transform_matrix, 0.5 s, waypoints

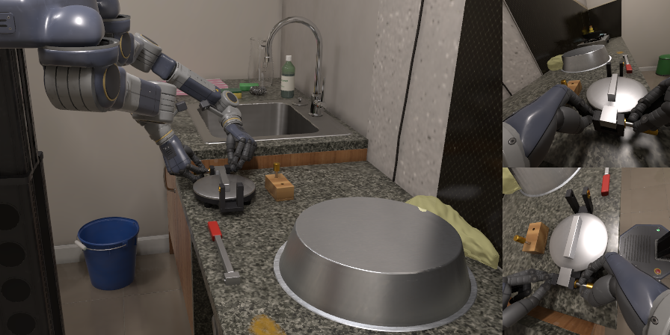R 316 319 43, 68 41 -60, 2 -84 -54, 4, tips 13 36 123, 22 50 123, 6 60 124, -10 41 57, -22 41 52. L 410 329 44, -24 -46 -85, -57 78 -27, 0, tips 16 -43 124, 24 -49 125, 8 -48 125, -10 -41 59, -21 -40 53. Base. Camera 215 -1151 617, 15 92 -36, 99 -16 1
right matrix: 0.730 0.025 0.683 0.316 -0.357 -0.838 0.412 0.319 0.583 -0.544 -0.603 0.043; gripper: 0.004; thumb: 0.013 0.036 0.123; index: 0.022 0.050 0.123; middle: 0.006 0.060 0.124; ring: -0.010 0.041 0.057; little: -0.022 0.041 0.052
left matrix: -0.787 -0.569 -0.238 0.410 -0.422 0.778 -0.465 0.329 0.450 -0.265 -0.853 0.044; gripper: 0.000; thumb: 0.016 -0.043 0.124; index: 0.024 -0.049 0.125; middle: 0.008 -0.048 0.125; ring: -0.010 -0.041 0.059; little: -0.021 -0.040 0.053
base: 0.000 0.000 0.000

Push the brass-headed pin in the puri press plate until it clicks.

right matrix: 0.726 0.024 0.687 0.327 -0.360 -0.838 0.410 0.318 0.585 -0.545 -0.601 0.042; gripper: 0.000; thumb: 0.017 0.052 0.117; index: 0.021 0.047 0.122; middle: 0.006 0.051 0.122; ring: -0.010 0.043 0.056; little: -0.021 0.042 0.051
left matrix: -0.781 -0.571 -0.253 0.402 -0.416 0.778 -0.471 0.328 0.466 -0.263 -0.845 0.044; thumb: 0.017 -0.059 0.117; index: 0.021 -0.039 0.121; middle: 0.005 -0.041 0.120; ring: -0.011 -0.043 0.056; little: -0.022 -0.042 0.051
base: 0.000 0.000 0.001
